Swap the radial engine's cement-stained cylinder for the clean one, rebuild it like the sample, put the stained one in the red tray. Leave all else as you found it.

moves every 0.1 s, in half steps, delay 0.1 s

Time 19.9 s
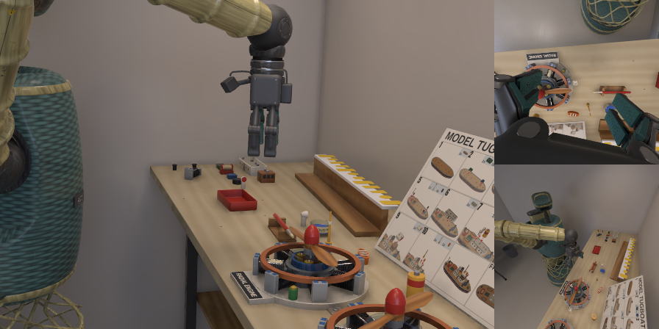C511 R508552549500600499506501600112e424468467

hold
E510500
E535499
E568499
E599498
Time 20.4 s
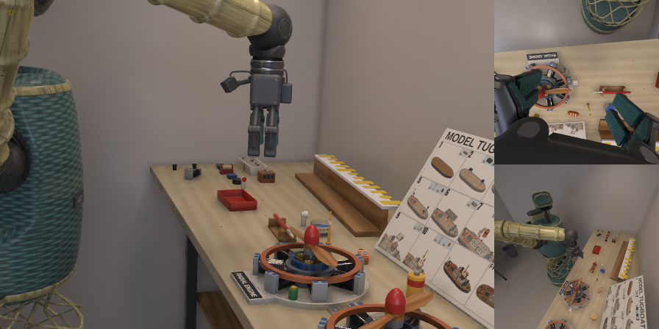C511 R508552549500600499506501600112e424468467

E617498
E617498
E599498
E566499
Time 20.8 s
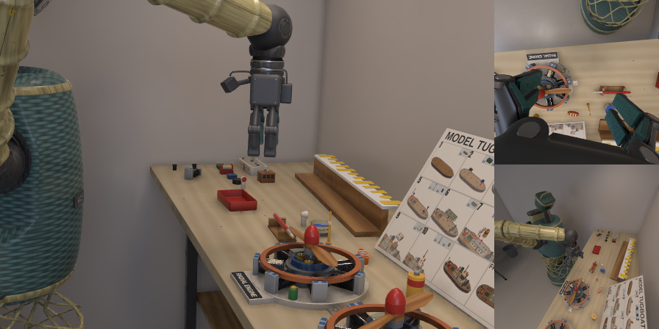C511 R508552549500600499506501600112e424468467

hold
hold
hold
hold
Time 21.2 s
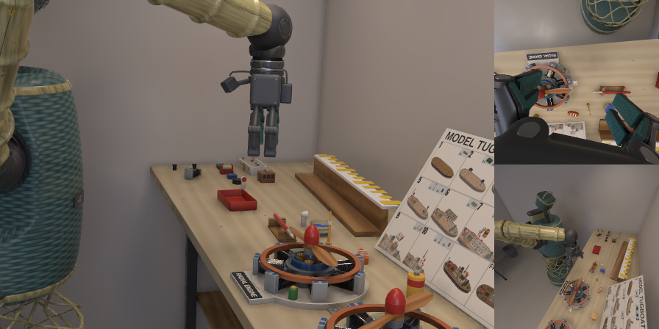C511 R508552549500600499506501600112e424468467

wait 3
R499500497 B500500501
R497500495 B500500503
R497500495500502500500 B500500506
R498500493 B500500509
R498498489500502500500 B500500512
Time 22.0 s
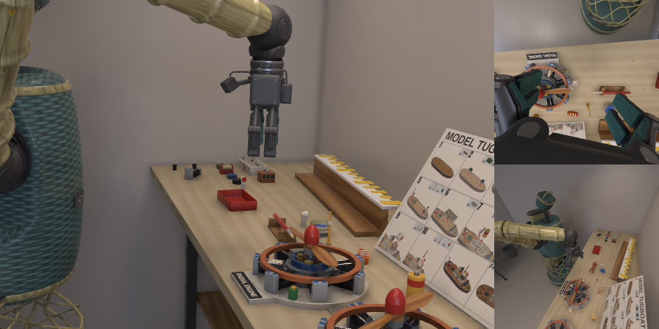C511 R508552549500600499506501600112e425468467

R495498483500504500500 B500500514
R493500478500504500500 B500500516
R491500473500506500500 B500500518
R489500468500506500500 B500500519
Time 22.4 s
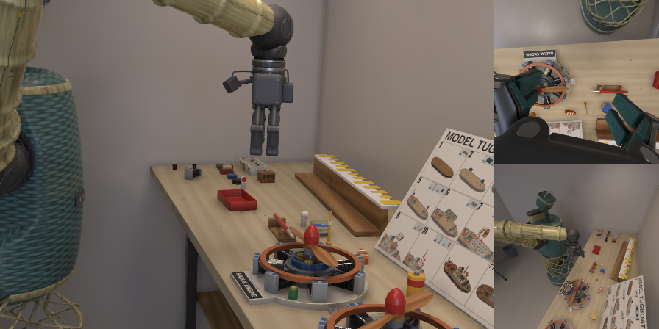C511 R509552552500600499504501600112e427469467

R489500463500506500500e479510472 B500500521
R488500460500508500500e478512469 B500500522
R489500460497508501500e478512471 B500500522
R487500457497508501500 B500500523
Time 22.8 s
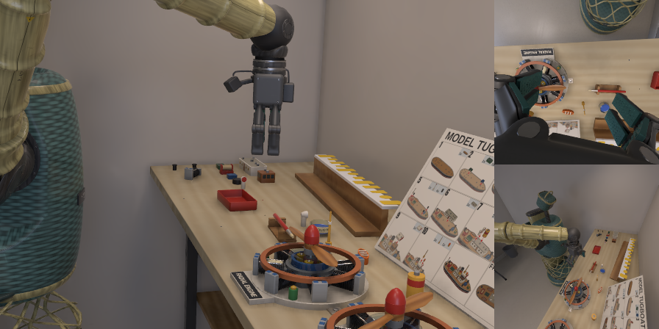C511 R510552554500600500503500600112e431471466

R486498455500508500500 B500500523
R487498455500508500500 B500500522
R486500454500510500500 B500500521
R486500456500510500500 B500500520
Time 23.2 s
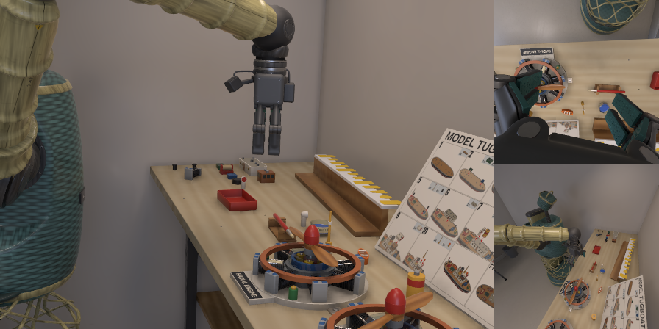C511 R510552554500600499503501600112e433473463

R487500458500508500500e477516468 B500500518
R489500459499508502500e480518467 B500500517
R490500463497506501500e480516471 B500500515
R490500468498506499500 B500500512
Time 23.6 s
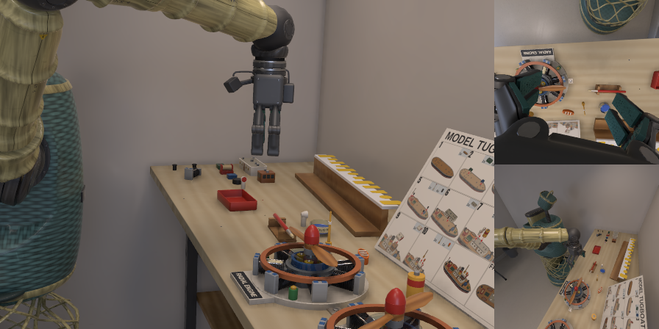C511 R510552553500600500504500600112e435477460

R491500470500506500500 B500500509
R491498473500504500500 B500500507
R493500481499504502500 B500500505
R494500487
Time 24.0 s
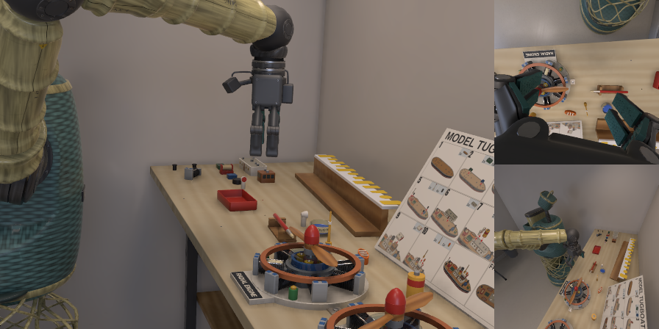C511 R509552551500600500505500600112e435480457

R495498489500502500500
R497498491
R499500494
R500500500
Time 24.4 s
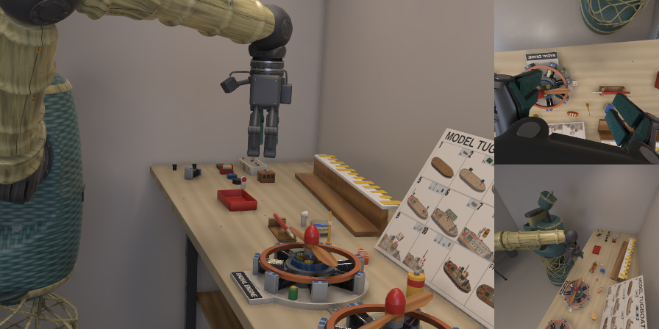C511 R508552549500600500506500600112e434481455

hold
hold
hold
E497500
E479500
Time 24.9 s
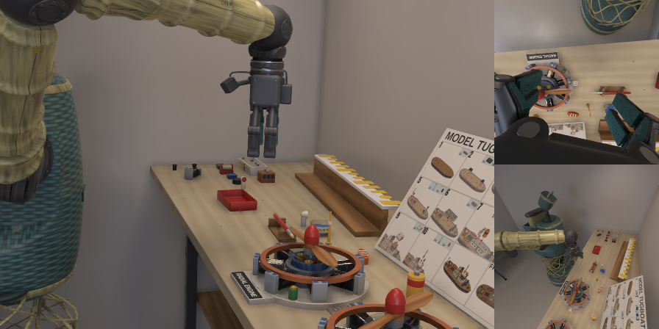C511 R508552548500600500506500600112e433481455

E450500
E422500
E410500
E421500
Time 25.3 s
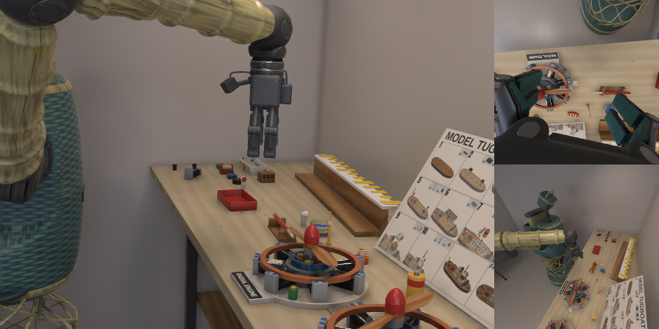C511 R508552548500600500506500600112e433481455

E449500
hold
hold
hold
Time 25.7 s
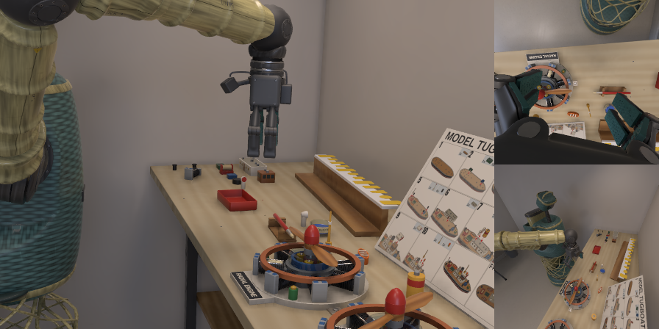C511 R508552548500600500506500600112e434481455

hold
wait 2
R507506491500514500497e508518489
R519512478500532500485e518540474
R536524459500554500500e530568460
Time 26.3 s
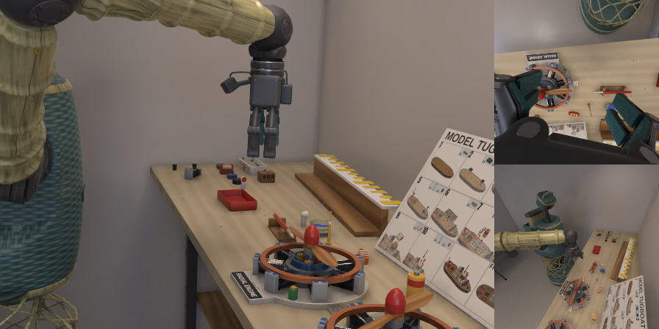C511 R509552548500600499510501599110e434483454

R548532444500576500487e537592451
R557538437500588500500e531590454
R558540435500592500486e514554474
R555536439500590500500e502520488
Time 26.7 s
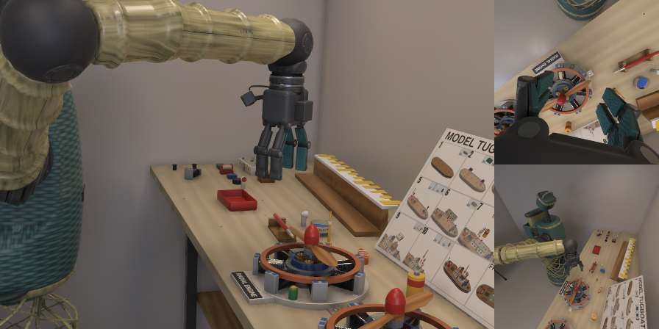C511 R519559536500600500560500580085e441500444

R550530444498584500495e499504496
R540524457498564500500
R526516471498540500500
R512506488498520498500
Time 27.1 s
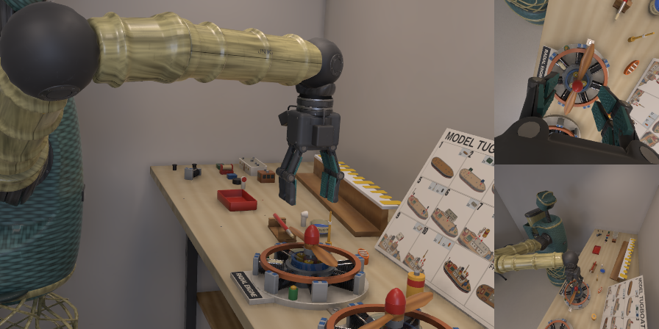C511 R530566524499600500595501532070e441503443

R502500498500506498500
hold
hold
hold
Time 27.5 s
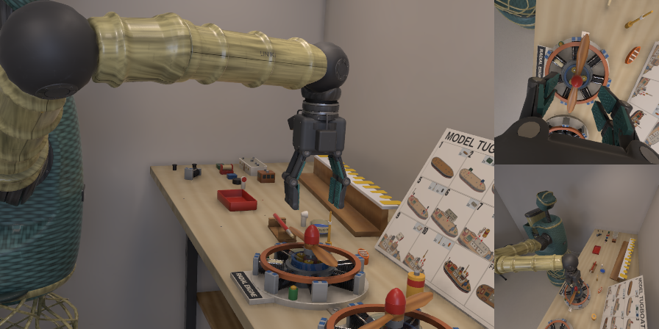C511 R532567522500600500597500523070e441503443

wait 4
R498498502
hold
R500498502
hold
hold
hold
R500500502500514500491
R500502502500534500483e499494504
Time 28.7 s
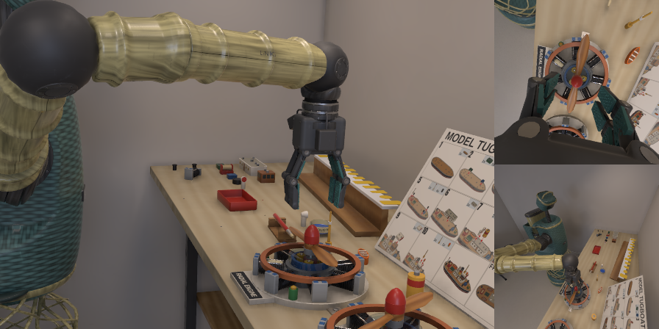C511 R532567522500600500597500523070e441503443

R500506502500558500500
R500508500500578500491e494478511
R500512502500578502500e496476514
R500520502500568502496e498482512
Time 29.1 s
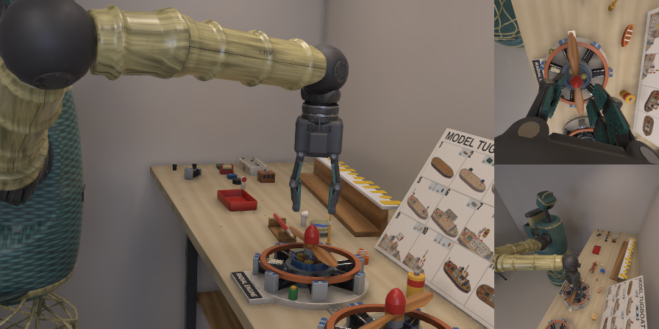C511 R532568522500600500598500481044e440499445

R500540500498544500500e503496505
R500556500498520500500e510510497
R500556502
R498544502500500500479
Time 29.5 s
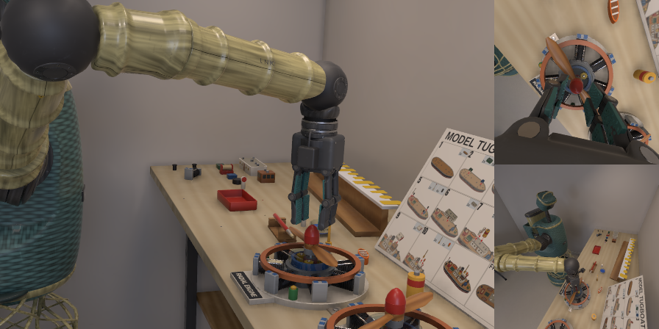C511 R532576523500600500586500449040e441498446

R498522500
hold
hold
hold
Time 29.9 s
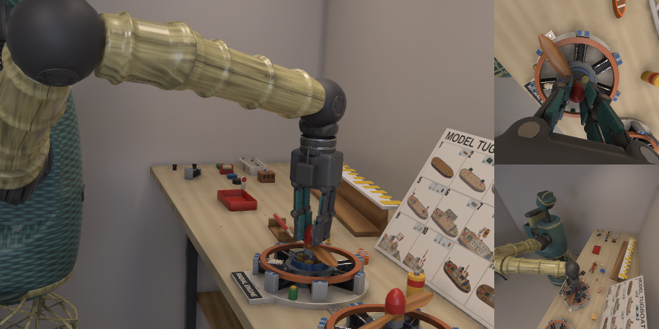C511 R532582523500600500586500448024e442499446

hold
R500502500500456500500e503520490
R500502502500412498500e510552475
R500502500500398498500e513568467
R500502500502396500500e510556475
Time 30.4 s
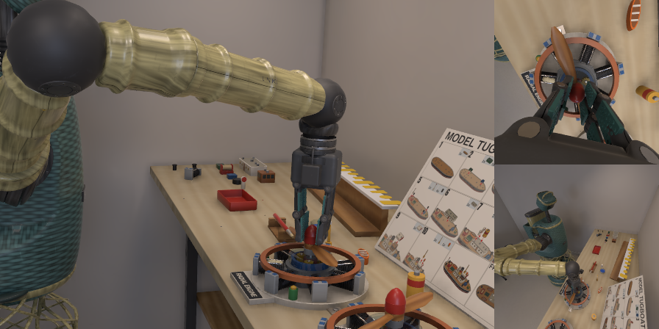C511 R532582523500600499598500478024e443504443

R500502500502396500500
R500502500500396498500e506528489
R500502500500394498500
R500502500500396500500e505526491
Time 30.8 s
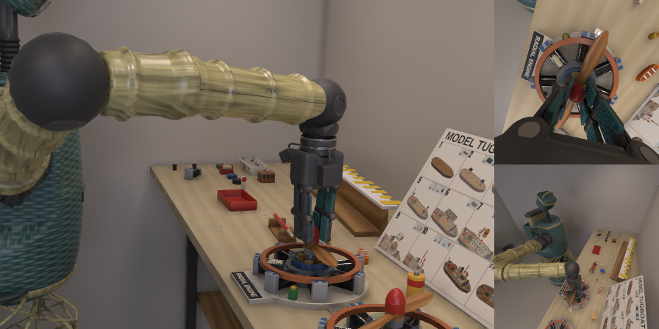C511 R532582523500600500584500554024e445513440

R500502500500396500500
R500502498500396500500
R500500498500394498500e503522492
R500500498500394498500
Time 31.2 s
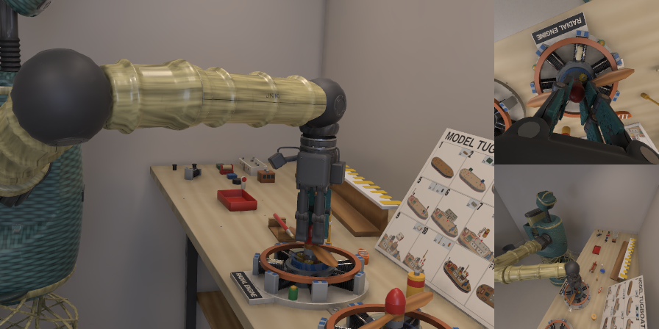C511 R532582523500600500522501598024e446517439

R500500498500396500500
R500500498500398500500e503518494
R500500498500398500500
R500500498500400500500
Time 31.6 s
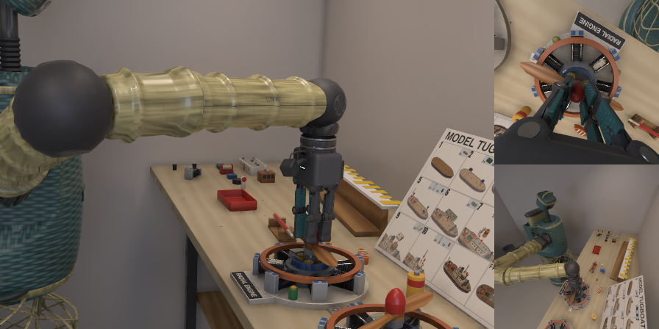C511 R532582523500600500446500584024e447521437

R500500498500404500500
R500500498500402500500
R500500498500398500500
R500500498500396500500
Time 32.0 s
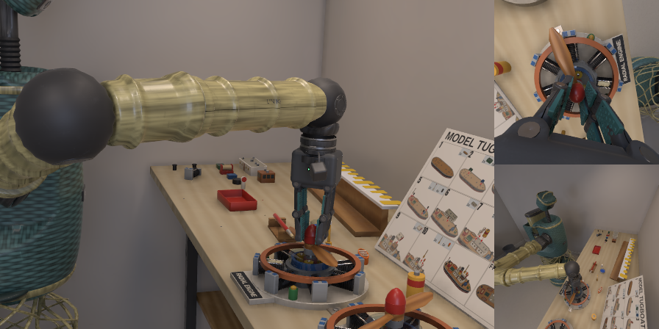C511 R532582523500600500403500525024e447522437

R500500498502396500500e501518494
R500500498502396500500
R500500498500396498500
R500500498500396498500
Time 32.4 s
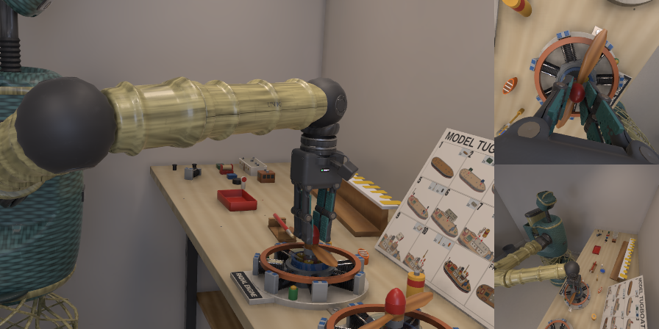C511 R532582523499600500414499449024e448525436

R500500498500396498500e501516494
R500500498500396498500
R500500498500396500500
R500498498500396500500
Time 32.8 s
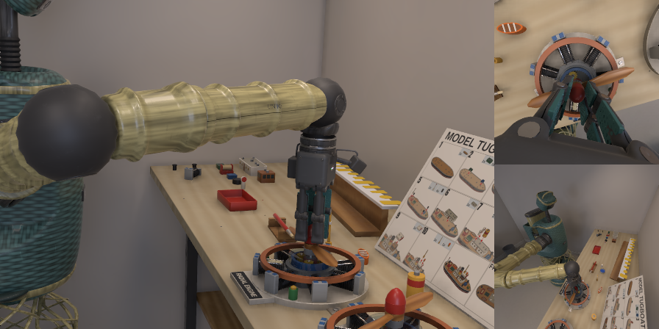C511 R532582523500600500476500403024e448527436

R500498498500396500500e501514496
R500498498500416500500
R500498498500456500500
hold
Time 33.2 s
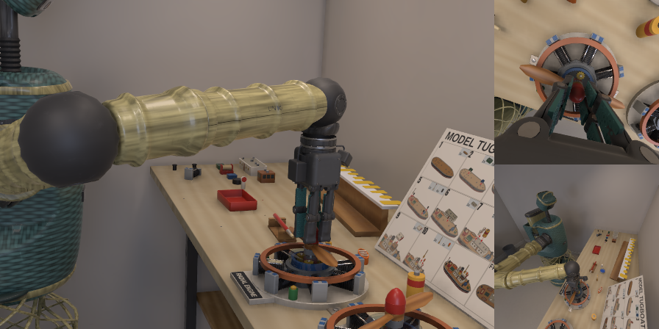C511 R532582523500600499546500411024e449529436

hold
R500500500
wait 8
R500500500500500500513
hold
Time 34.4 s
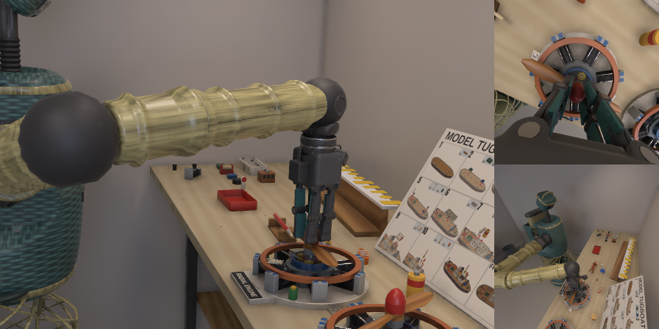C511 R532582523500600499551500414024e449529436

R500500500
hold
R498498500500524500500
R498500500500564500500
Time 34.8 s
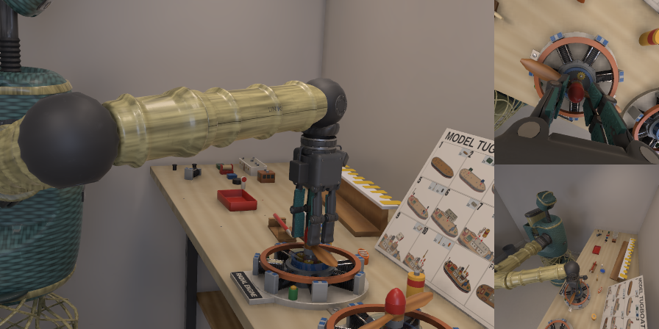C511 R532582523500600499551500414037e449529436

R500500502500592500500
R500498502500602500500e500494502
R500498502500604500500
R500500500500604500500
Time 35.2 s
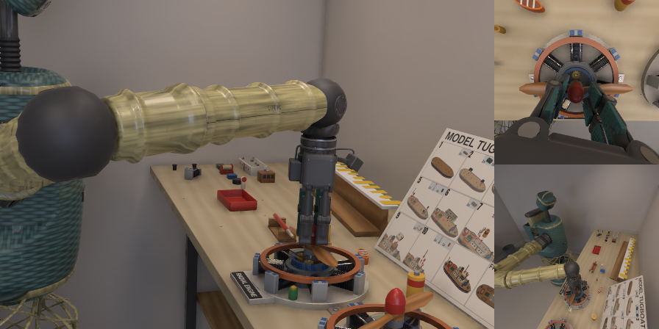C511 R532582523500600500491500400037e448527436

R500498502500602500500
R500498502500602500500e498492502
R500498502500602502500
R500500502500602502500
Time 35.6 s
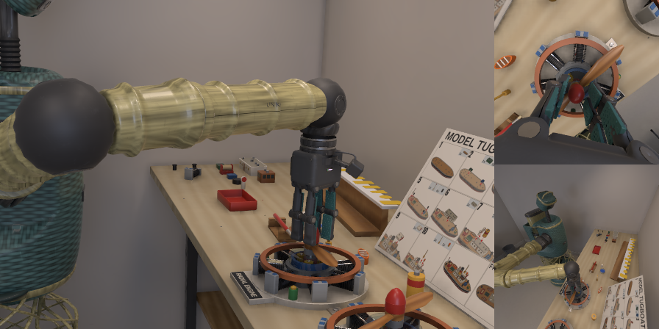C511 R532582523500600500423500436037e447525436

R500498502498602500500e498490502
R498498502498602500500
R498500500500604500500
R500500500500602500500e495488503
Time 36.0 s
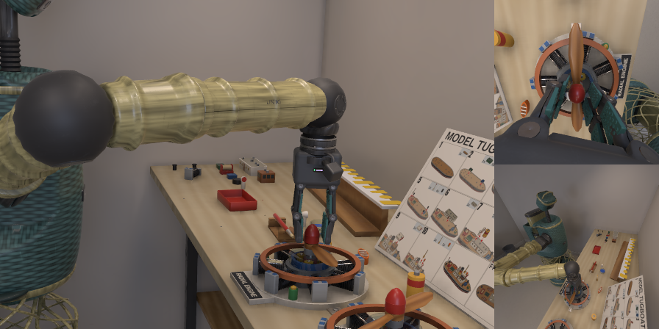C511 R532582523500600500400500509037e447522437

R500498502500602500500
R500500502500604502500e499488504
R500498502500602502500
R500500502500602500500
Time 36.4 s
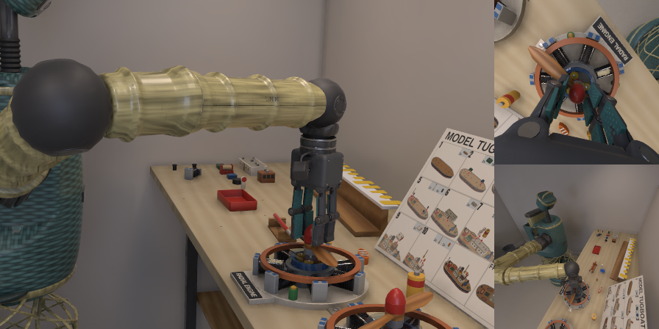C511 R532582523500600500437500577037e446519438

R500498502500602500500e495484505
R500498500500602500500
R500498500500602500500e495482505
R498498502500602502500
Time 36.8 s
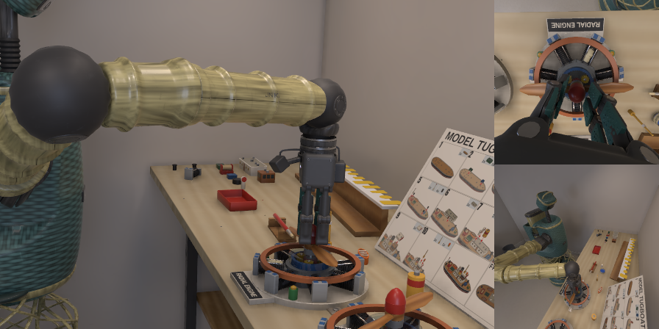C511 R532582523500600500510500599037e445515439

R498498502500604502500e497478508
R500500502500604500500
R500500500500602500500e495476509
R500498502500602500500e496476512
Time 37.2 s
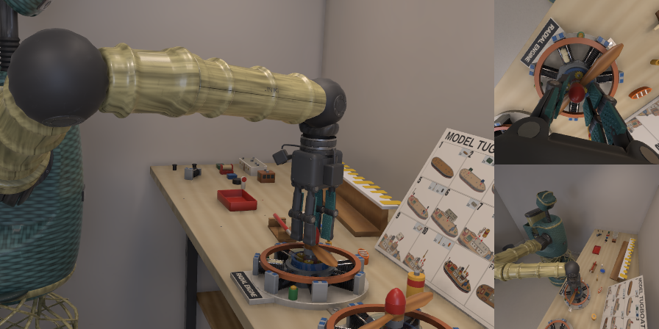C511 R532582523500600500578500563037e444510441

R500498502500602502500
R500498502500602502500e494468515
R500498502498602500500e494470515
R500500500498592500500
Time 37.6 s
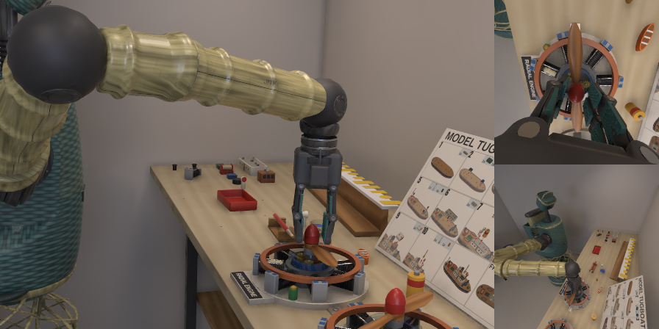C511 R532582523499600500599501490037e443504444

R500498500500554500500
R500498502500518500500
hold
R500500500500500500482
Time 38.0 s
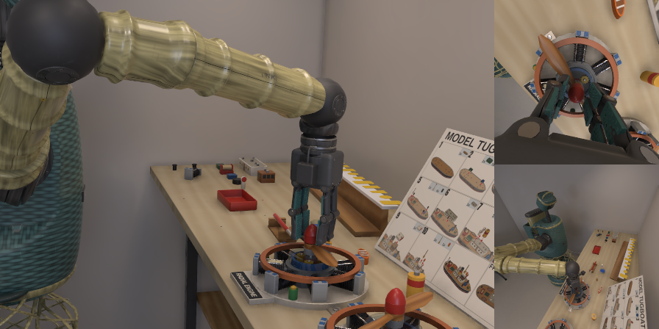C511 R532582523500600500585500448037e442499446

hold
hold
hold
R500498500500490500500e501510494
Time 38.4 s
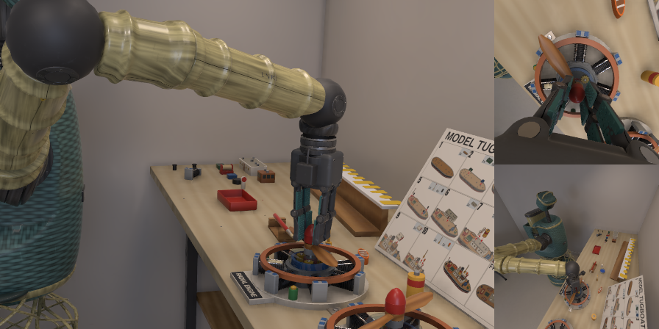C511 R532582523500600500585500448025e442499446

R500498500500452498493e504524486
R500500502500414498504e512552475
R500498500500398500500e512566469
R500498500502398500500
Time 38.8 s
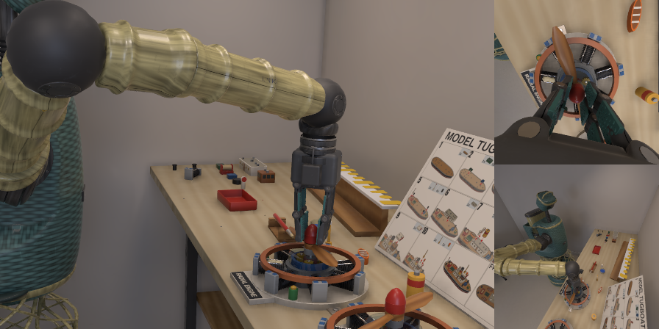C511 R532582523500600499598500480025e443505443

R500498500500398498500e506534485
R500498500500398498500
R500498500500396500500e503524490
R500498500500396498500
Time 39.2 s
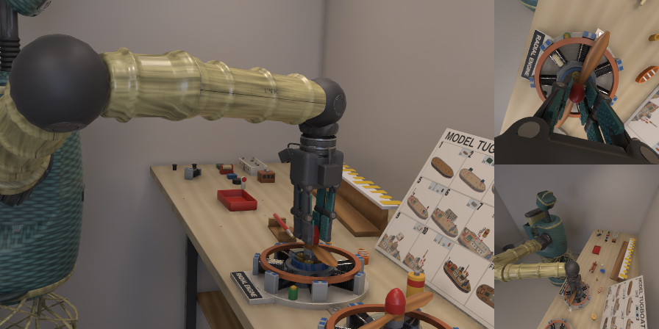C511 R532582523500600500583500555025e445513440

R500498500500398498500
R500498500500398500500e505520493
R500498500500396500500
R500498500500396498500
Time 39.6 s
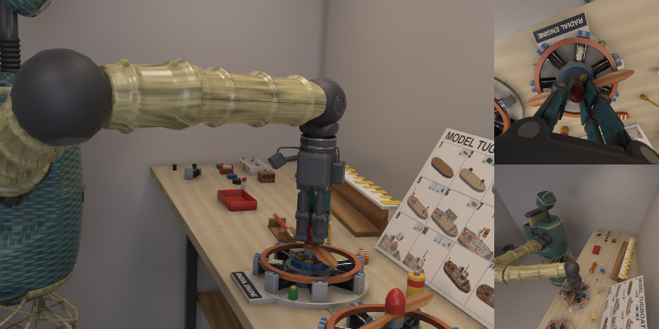C511 R532582523500600500520500598025e446517438

R500498500500398498500e501518494
R500498498500398500500
R500498498500398500500
R500498500500402498500
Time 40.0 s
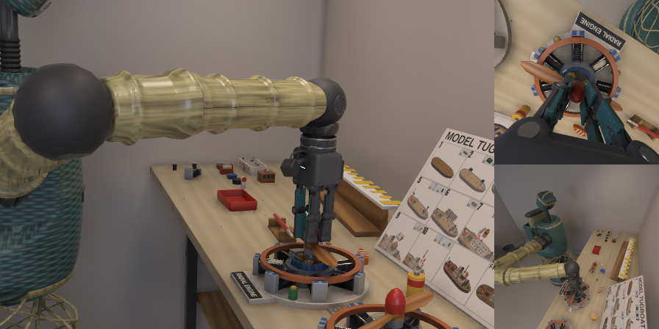C511 R532582523500600500444500583025e447521437

R500498500500404498500
R500498500500402500500
R500498498500400500500
R500498498500398498500
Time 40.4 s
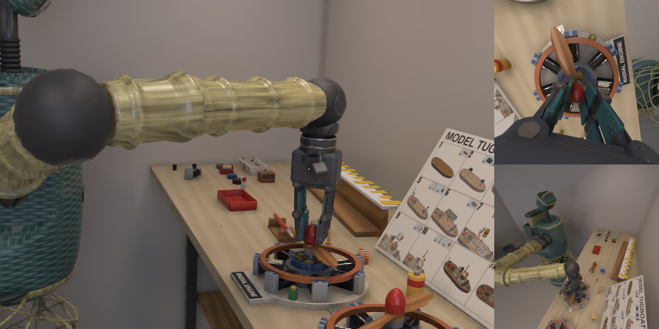C511 R532582523500600500402500522025e447522437

R500498498500398498500e503514496
R500496498500398500500
R500496498500396498500e503514496
R500496500500396498500
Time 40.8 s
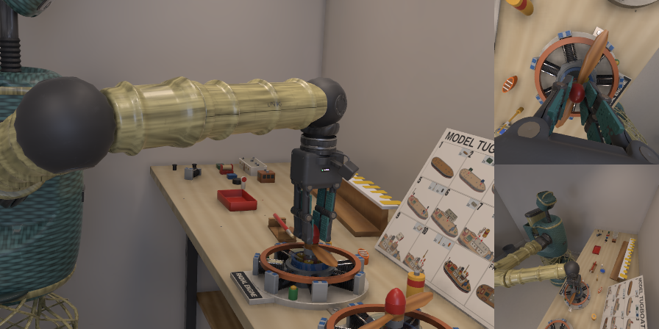C511 R532582523499600500415500447024e448525436

R500496498500398498500
R500496498500398498500e501512496
R500496498500396498500
R500496498500398498500
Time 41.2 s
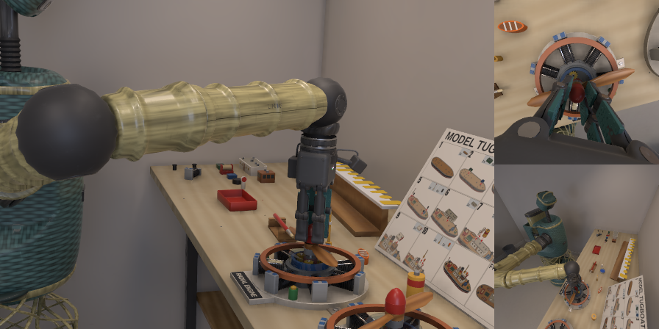C511 R532582523500600500478500402024e448527436

R500496498500398498500e502512498
R500496498500422500500
R500496498500462500500
hold
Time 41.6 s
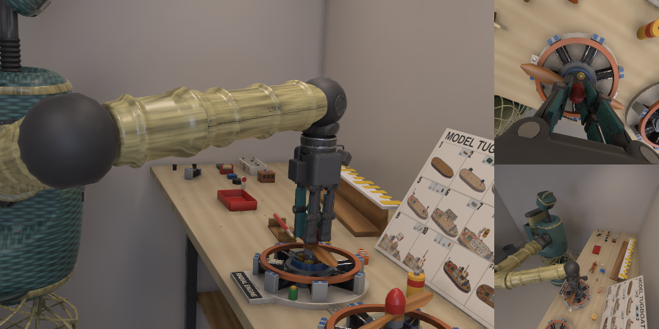C511 R532582523500600500547500412024e449529435

hold
R500500500500500500500
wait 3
R500500500500500500500
hold
hold
